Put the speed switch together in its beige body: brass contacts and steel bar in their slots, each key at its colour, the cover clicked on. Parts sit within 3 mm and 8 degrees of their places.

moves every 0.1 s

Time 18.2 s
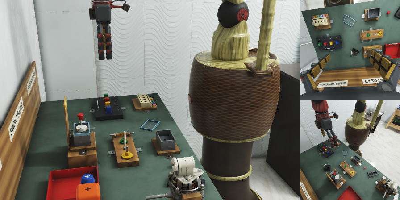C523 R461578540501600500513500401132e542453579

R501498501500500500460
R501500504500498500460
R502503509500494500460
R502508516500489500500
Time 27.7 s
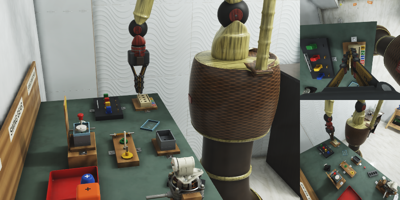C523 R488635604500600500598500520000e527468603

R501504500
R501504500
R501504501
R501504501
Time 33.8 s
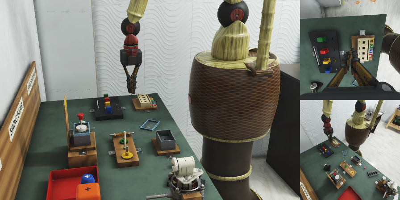C523 R482633597499600500598501520000e527468599

R528504508
R514506504
R505506502
R500503501
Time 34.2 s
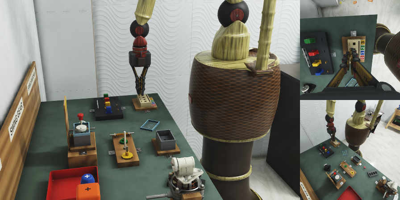C523 R490635598500600500598500520000e528468600

hold
hold
hold
R501500500
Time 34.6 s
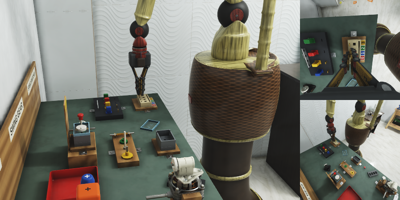C523 R490635599500600500598500520000e527468600

R501502500
R501504500
R501504501
R501504501
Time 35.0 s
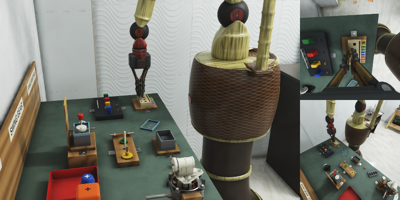C523 R490637598500600500598500520000e526469600

R501503501
R501503501
R501503500
R501503500
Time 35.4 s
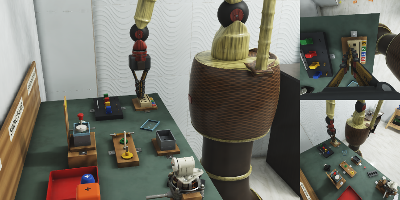C523 R490639599500600500598500520000e525471600

hold
R501499501
hold
hold
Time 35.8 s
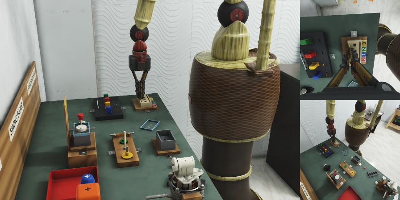C523 R490639598500600500598500520000e524471600

hold
hold
hold
R501499501500500500510
R501499501500500500507
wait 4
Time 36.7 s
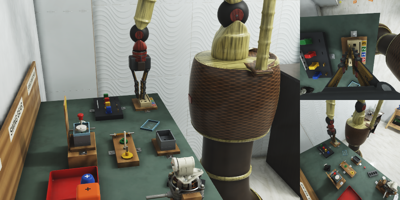C523 R490639599500600500598500520013e524471600

hold
R501498500
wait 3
R500493501
R499487500
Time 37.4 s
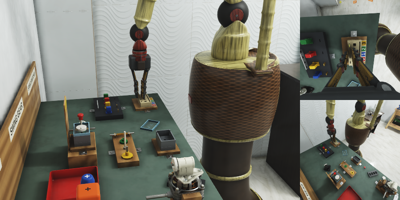C523 R489638599500600500598500520013e525471600

R492483494
R484485486
R469490475
R460496467
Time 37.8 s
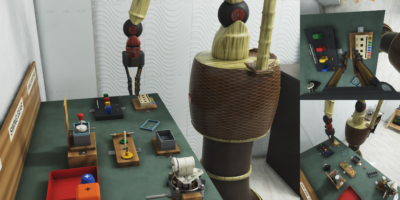C523 R481633591500600500598500520013e526468597

R455501463
R457505465
R472514477
R487522489
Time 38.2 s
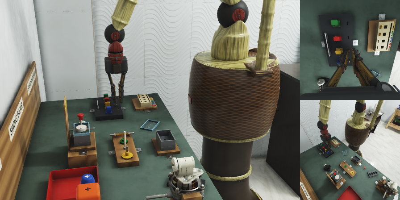C523 R466638579501600501598499520013e517475589

R498520499
R500511501
R501503502
hold
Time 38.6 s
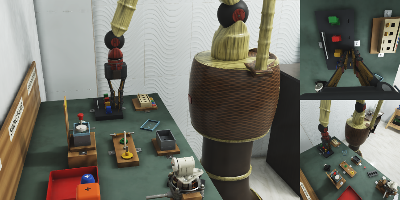C523 R465643579500600500598500520013e513480588

hold
hold
R501498501500499500487
hold
hold
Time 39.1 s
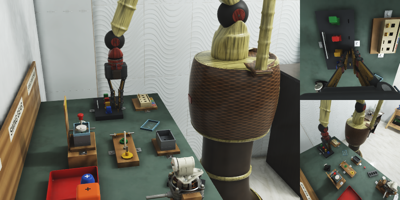C523 R465643579500600500598500521013e513480588

hold
hold
hold
hold
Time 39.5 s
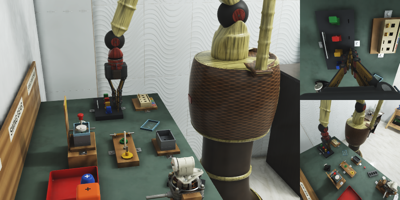C523 R465643579500600500598500521001e513480588

hold
hold
hold
hold
hold
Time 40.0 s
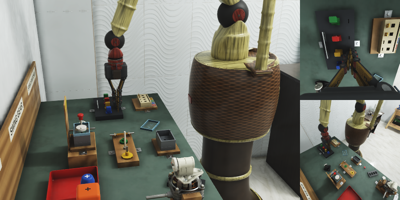C523 R465643579500600500598500521000e513480588

R501493501
R502486501
R506479504
R513477507
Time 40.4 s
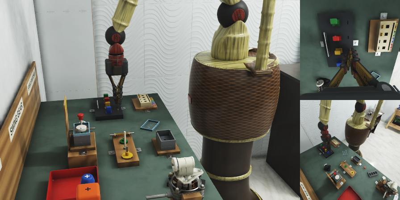C523 R467637580500600500598500521000e516476589

R526480515
R539486521
R545494525
R544498524
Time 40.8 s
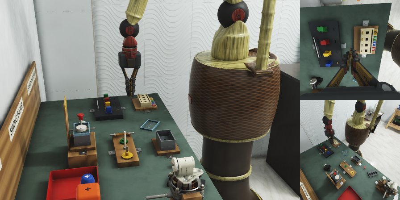C523 R482633588500600500598500521000e526469593

R537503520
R526504515500500500500
R514506508
R505506503
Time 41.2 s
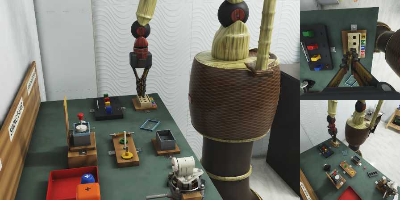C523 R491635593499600500598501521000e529467596

hold
R501500501
hold
hold
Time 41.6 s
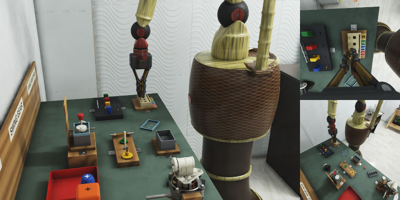C523 R491636593500600500598500521000e528468596

hold
R500500500
R500502500
R501504501
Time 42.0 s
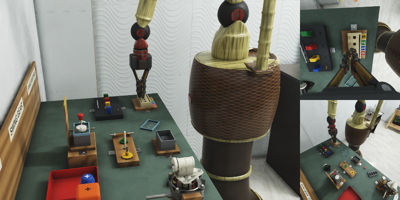C523 R491636592500600500598500521000e528469596

R501504501
R501503501
R501503501
R501503501
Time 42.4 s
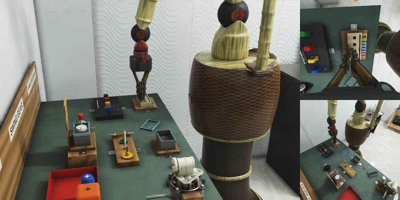C523 R491638593500600500598500521000e526470596

R501503501
R501502501
hold
hold
R501500500500501500510
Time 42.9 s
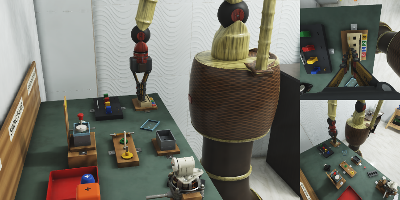C523 R491639593500600500598500521000e525471596

R501500500500500500507
R501500501500500500500
hold
hold
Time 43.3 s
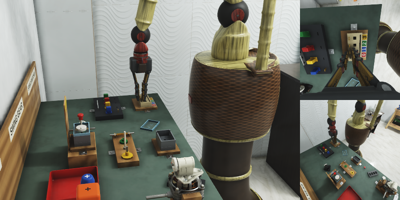C523 R491640593500600500598500520013e525471596

hold
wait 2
R501493500
R500487499
R495483495
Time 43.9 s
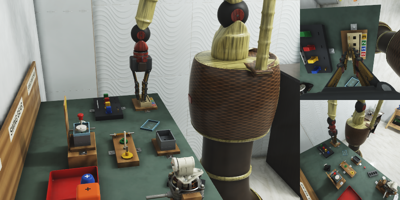C523 R491638592500600500598500520013e527469596

R489484488
R479490477
R472496468
R467499463
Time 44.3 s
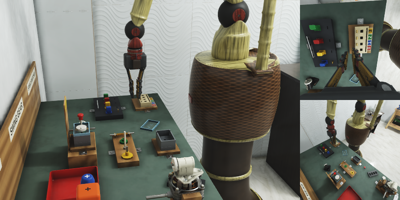C523 R483634584500600500598500520013e526469591

R467499462
R468502464
R473507469
R482514480
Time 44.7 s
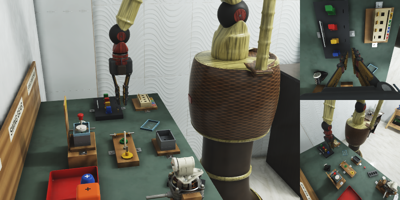C523 R470636569500600501598500520013e520474583

R492518491
R499516499
R501510502
hold
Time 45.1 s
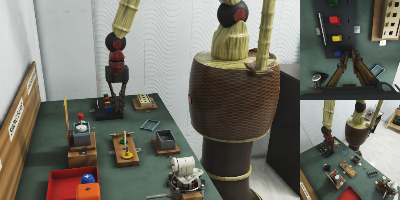C523 R468642567500600500598500520013e515480581

R501500501
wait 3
R501498501500500500487
hold
hold
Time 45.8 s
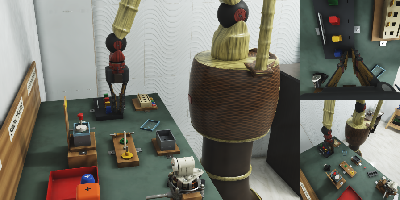C523 R468643567500600500598500520013e515480581

hold
hold
hold
hold
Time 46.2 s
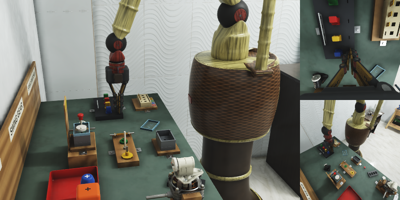C523 R468643567500600500598500520001e515480581

hold
hold
hold
hold
hold
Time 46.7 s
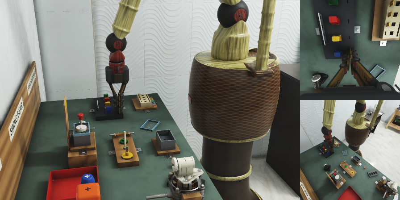C523 R468643567500600500598500520000e515480581

R501492501
R502486502
R506479506
R513477511
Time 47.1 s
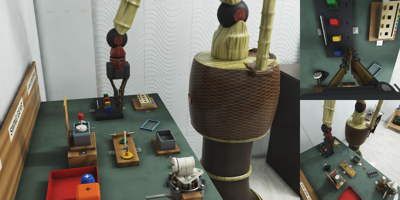C523 R469637568500600500598500520000e518477582

R524479521
R536486530
R543494536
R542499535
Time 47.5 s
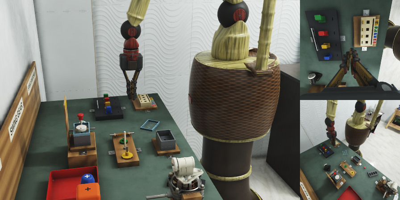C523 R483632580499600500598501520000e527469588

R535503529
R525505521
R513506511
R505505504
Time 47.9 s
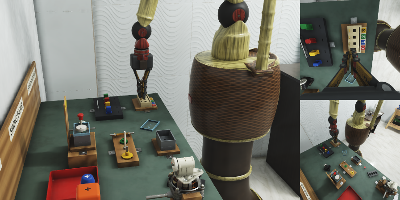C523 R492635587500600500598500520000e530467593

R501503501
hold
hold
hold
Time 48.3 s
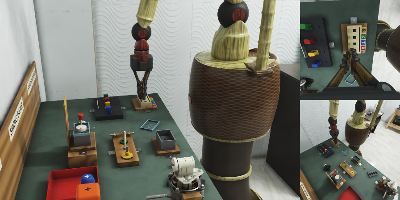C523 R492636587500600500598500520000e529468592

R501499501
R501502501
R500504501
R500504501
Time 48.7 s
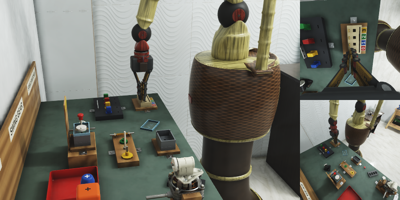C523 R492637587500600500598500520000e528469592

R500503501
R501503501
R501503501
R501503501
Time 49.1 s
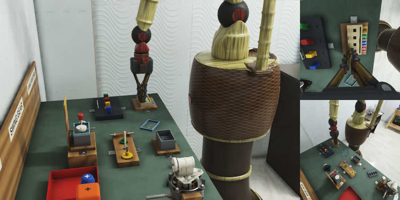C523 R492639587500600500598500520000e527470592

R501502501
R501501501
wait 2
R501499501500500500510
R501499501500500500507
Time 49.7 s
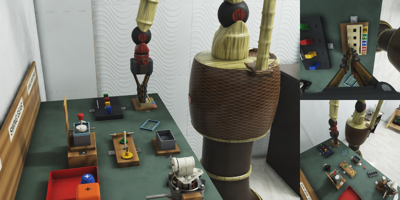C523 R492639587500600500598500520000e526471592

hold
hold
hold
hold
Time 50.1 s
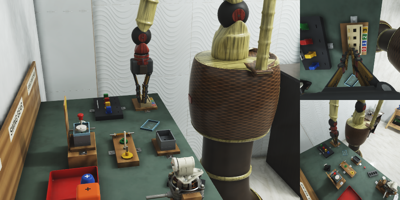C523 R492640587500600500598500520014e526471592

hold
hold
hold
hold
R501493501
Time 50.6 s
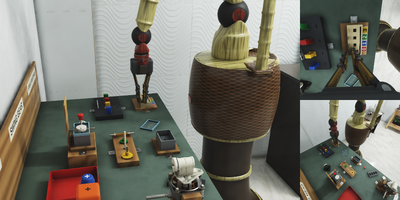C523 R492639587500600500598500520013e526471592

R500487501
R494480501
R485478500
R468483498
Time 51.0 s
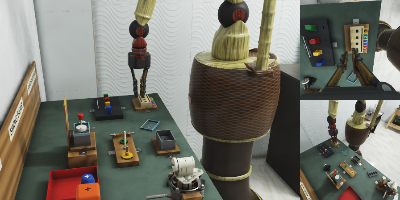C523 R488632586500600500598500520013e530467593

R454492496
R445498496
R443499496
R444498496
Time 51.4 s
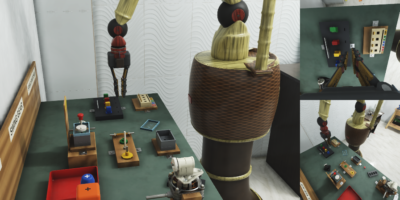C523 R465632585501600500598499520013e521472592

R445498496
R449504496
R455512497
R471521498
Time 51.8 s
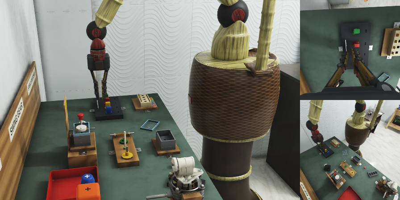C523 R445635583501600500598499520013e510481591

R487524499
R499519500499500501500
R502510501
R502503501
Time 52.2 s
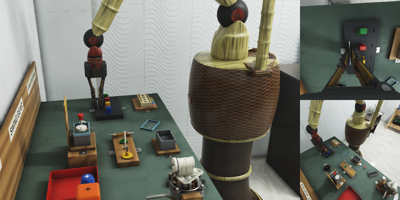C523 R444642583500600500598500520013e505487591

hold
R500499501
hold
hold
R501498501500500500487
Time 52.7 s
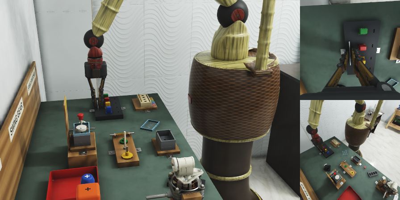C523 R443643583500600500598500520013e505487591

hold
hold
hold
R501499501
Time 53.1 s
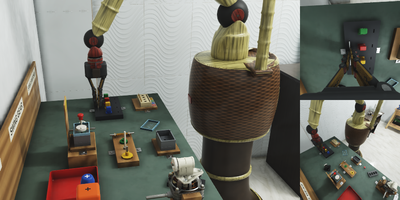C523 R443643583500600500598500520003e505487591

hold
hold
hold
hold
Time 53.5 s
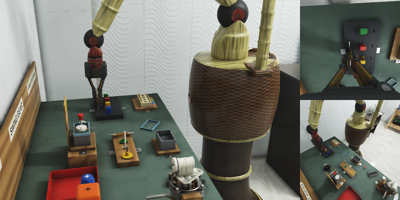C523 R444643583500600500598500520002e505487591

hold
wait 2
R501494501
R501488501
R503480501
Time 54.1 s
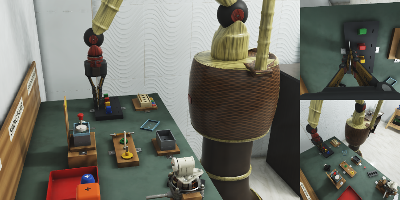C523 R444640583500600500598500520002e506486591

R508474503
R522475507
R537481512
R547490515
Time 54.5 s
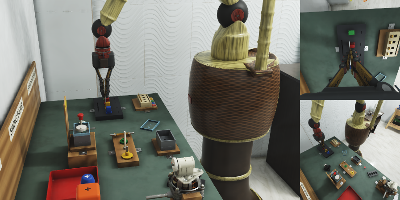C523 R454632586499600500598501520002e513477593

R550495516
R552499517
R551499516
R551499516
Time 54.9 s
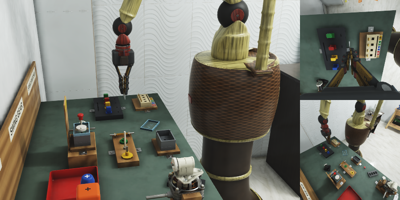C523 R474631592499600499598501520002e523470596

R552499516
R551499516
R549500515
R538505512
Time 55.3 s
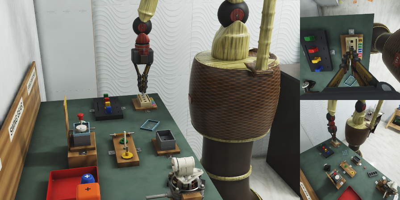C523 R495632598500600499598501520002e533465599

R525509508
R512510505
R504508502
hold
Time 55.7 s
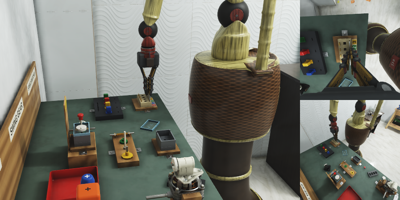C523 R499636599500600500598500520002e532467600

hold
R501498501
hold
hold
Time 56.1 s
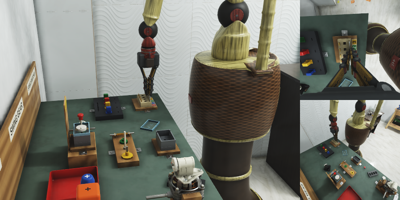C523 R499636599500600500598500520002e532467600

R500500500
R501502500
R501503500
R501504501
